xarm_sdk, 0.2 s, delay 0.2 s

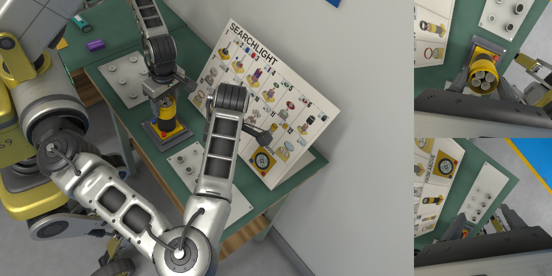R 353 -295 182, 0 0 -100, -62 -78 0, 80. L 326 -44 120, 0 0 -100, -96 -29 0, 59. Base. Camera 89 -610 860, 32 46 -83, 87 -49 6
right.set_servo_cartesian([353.2, -294.6, 182.3, -179.9, -0.1, -38.6])
right.set_gripper_position(617)
left.set_servo_cartesian([325.8, -43.8, 120.3, 179.9, 0.1, -73.4])
left.set_gripper_position(453)
base.move(0.0, 0.0, 0.0)

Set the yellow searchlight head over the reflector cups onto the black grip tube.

right.set_servo_cartesian([353.3, -294.6, 182.6, -179.9, -0.1, -38.6])
left.set_servo_cartesian([325.8, -43.9, 120.0, 179.9, 0.1, -66.4])
left.set_gripper_position(569)
